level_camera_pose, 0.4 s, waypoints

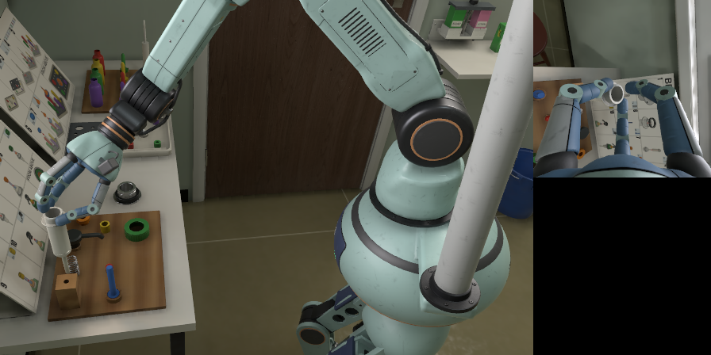R -300 584 598, -56 57 -61, -83 -42 37, 25, tips 0 -23 146, 12 7 144, -20 13 147. Base. Camera 835, 6 63 78, 100 -10 0
R425646400444557439417458537025t500500500i500500500m500500500 B500500500

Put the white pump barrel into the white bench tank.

R434642438432557453427458554010t500506498m506493497
